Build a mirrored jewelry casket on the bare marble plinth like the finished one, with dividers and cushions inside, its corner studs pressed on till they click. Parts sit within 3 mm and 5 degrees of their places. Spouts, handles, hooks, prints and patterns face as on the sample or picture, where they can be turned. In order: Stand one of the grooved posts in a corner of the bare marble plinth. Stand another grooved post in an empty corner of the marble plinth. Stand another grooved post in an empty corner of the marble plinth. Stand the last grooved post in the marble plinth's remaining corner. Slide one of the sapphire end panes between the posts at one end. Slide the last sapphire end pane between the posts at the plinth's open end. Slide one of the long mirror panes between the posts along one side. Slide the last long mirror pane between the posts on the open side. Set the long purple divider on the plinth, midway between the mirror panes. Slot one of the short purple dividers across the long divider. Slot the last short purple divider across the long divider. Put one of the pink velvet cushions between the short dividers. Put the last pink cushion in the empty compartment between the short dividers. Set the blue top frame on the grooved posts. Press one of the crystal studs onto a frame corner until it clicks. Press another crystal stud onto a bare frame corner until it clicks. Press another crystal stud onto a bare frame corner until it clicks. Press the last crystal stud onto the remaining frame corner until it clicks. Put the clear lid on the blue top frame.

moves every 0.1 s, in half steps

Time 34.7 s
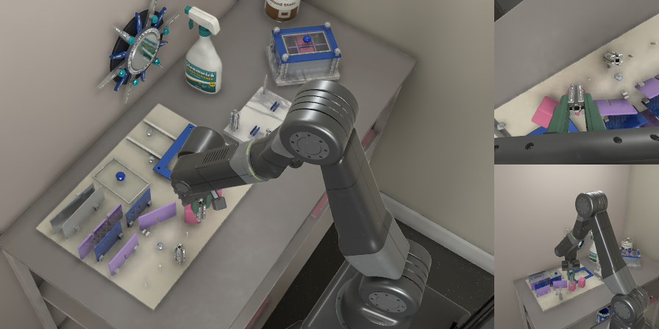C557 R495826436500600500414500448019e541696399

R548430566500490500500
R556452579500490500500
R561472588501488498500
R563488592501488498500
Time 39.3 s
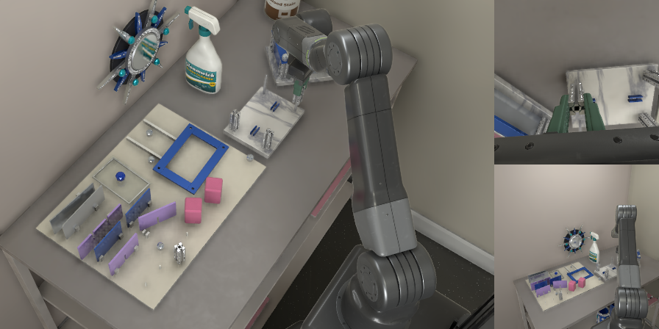C557 R558837531500600499445499417019e565721457

R500556497
R500544497
R501530496
hold
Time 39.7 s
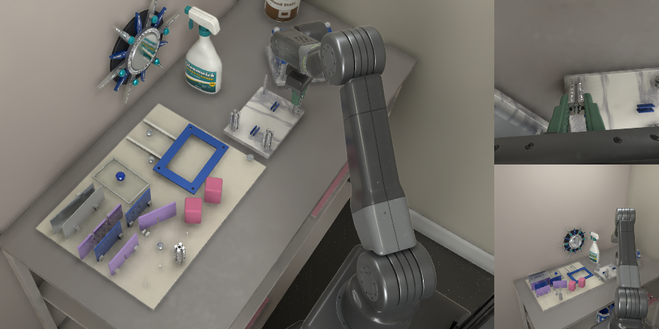C557 R558846530500600499445499417019e563726461

R500502497
R500500497
hold
R500500497500500500513
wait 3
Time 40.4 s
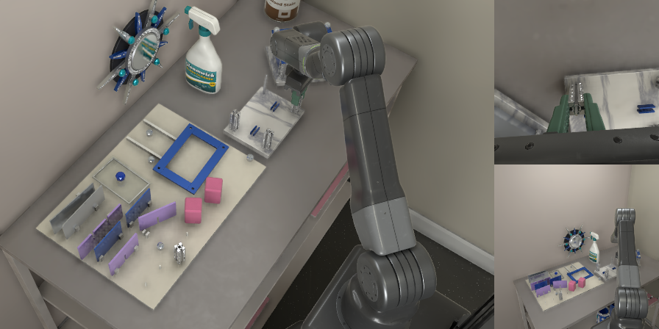C557 R557846530500600499445499417023e563726461

hold
hold
hold
hold
R501486498
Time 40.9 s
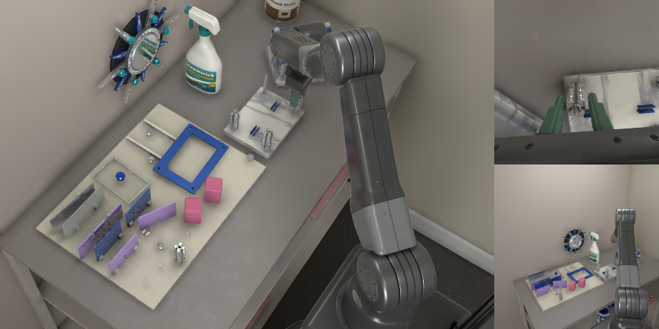C557 R557846530500600499445499417032e563726461

R501468498
R499440494
R495424486
R476432459500504500500
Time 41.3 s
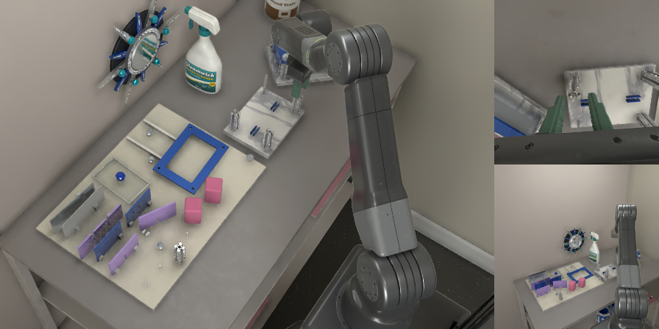C557 R557833529500600499445499417032e564720456

R454456431500508500500
R440478413500508500500
R440492407500508500500
R441498406500510500500
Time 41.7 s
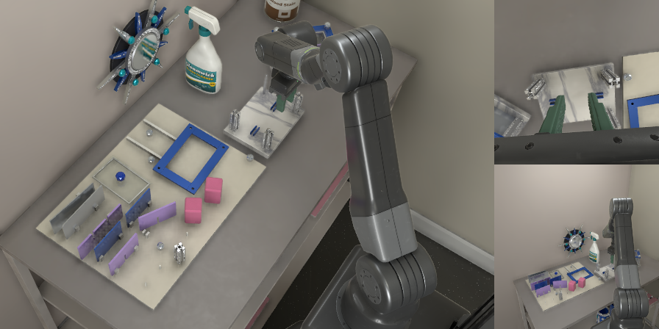C557 R544829511500600499439499420032e560710444

R439498404500510500500
R439498404500510500500
R439498404499510502500
R439498404499510502500
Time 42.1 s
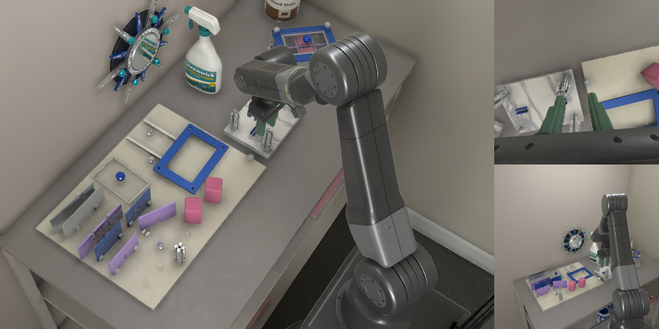C557 R531829491500600500433499425032e554704432

R438498406500508500500
R438498406500508500500
R441500406500510500500
R441498406499510502500
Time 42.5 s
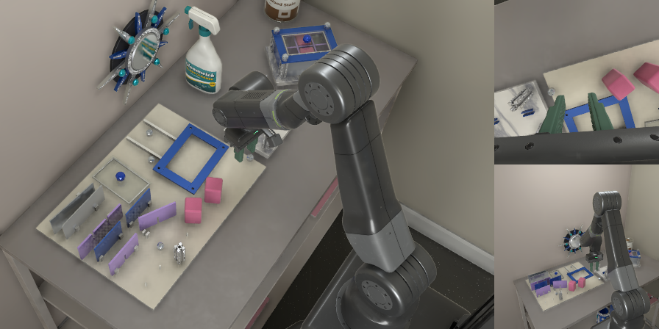C557 R518829471500600500428500430032e548700421

R441498406499508502500
R440498407500508500500
R438500406500510500500
R438500406499510502500
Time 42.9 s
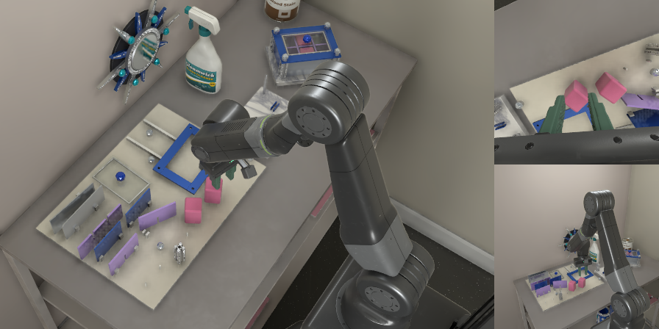C557 R505830451500600500424500435032e543698409

R441498406499510502500
R442498407499510502500
R440498407499508502500
R440500407500508500500
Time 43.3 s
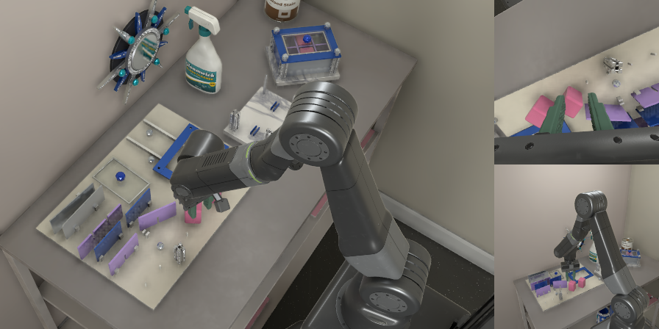C557 R492829431500600500420500441032e538697398

R442504411500510500500
R452524427499508502500
R467546448499504502500
R483548472
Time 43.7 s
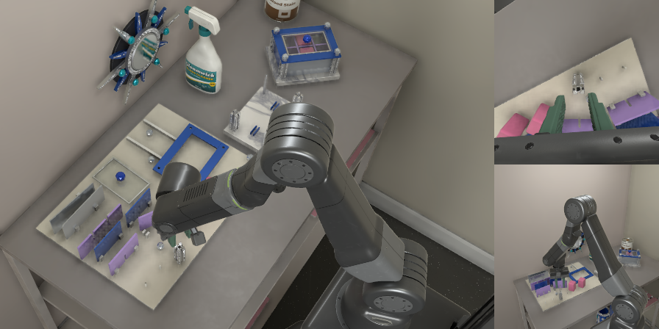C557 R483836416500600501417500445032e530701391

R496534492
R503516500
hold
hold
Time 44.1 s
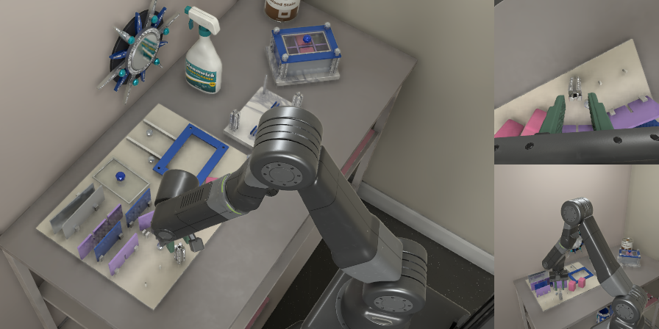C557 R483839416500600500417500445032e527703391

R503498500500502500500
hold
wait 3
R503500502
R505500504
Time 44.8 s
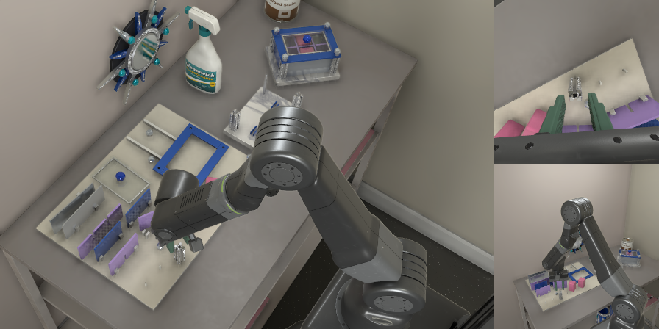C557 R483840416500600500416500445032e527703391

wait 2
R503498500
hold
R503500500500498500500
R503506500500494500500
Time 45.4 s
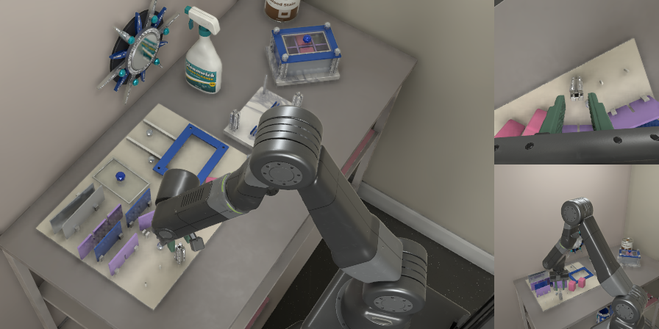C557 R483840416500600500417500444032e527703391

R503518500500492500500
R503534500
R503538500500498500500
R503532500
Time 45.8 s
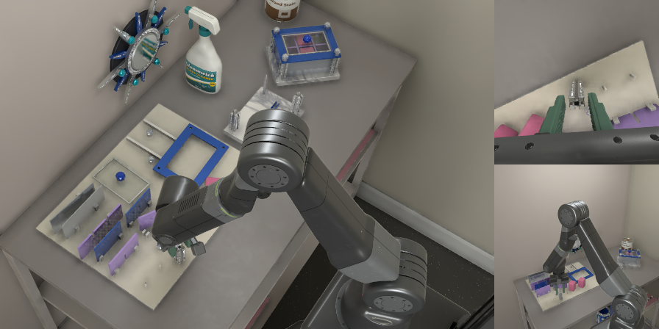C557 R483847416500600500419500442032e522707392

R503520500
hold
hold
R503498500500500500468
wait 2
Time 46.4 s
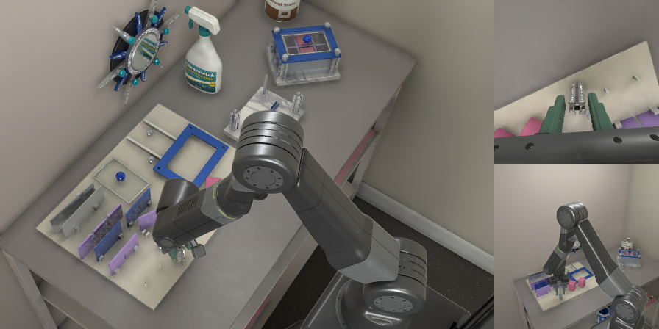C557 R483849416500600500419500442032e520709392

hold
hold
hold
hold
hold
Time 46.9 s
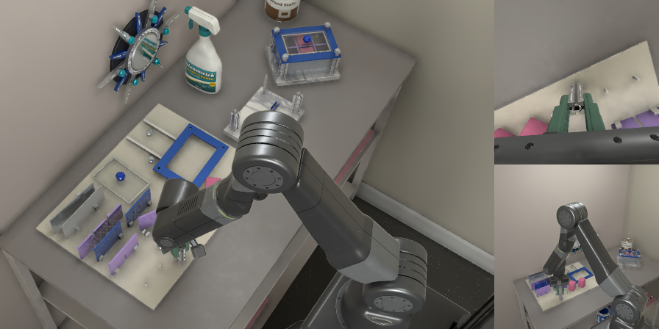C557 R483849416500600500419500442019e520709392

R503486500
R502470501
R503442502
R505418506
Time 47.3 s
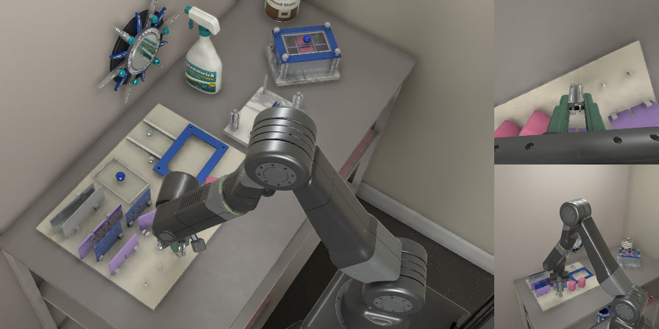C557 R483840417500600500419500442019e525705391

R510404517500498500500
R516402532500496500500
R525412554500496500500
R532428574500494500500
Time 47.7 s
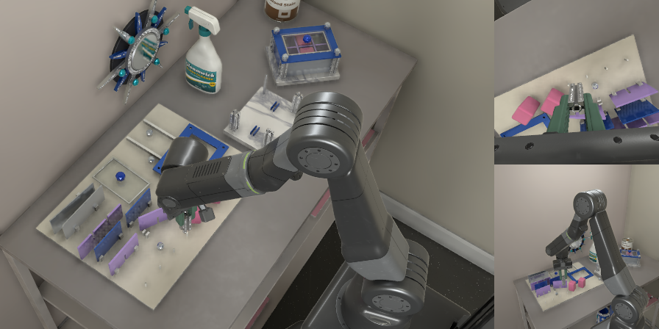C557 R487821425500600500420500440019e540695392

R538450589500492500500
R541470596500492500500
R544486598500492500500
R544494601501492498500
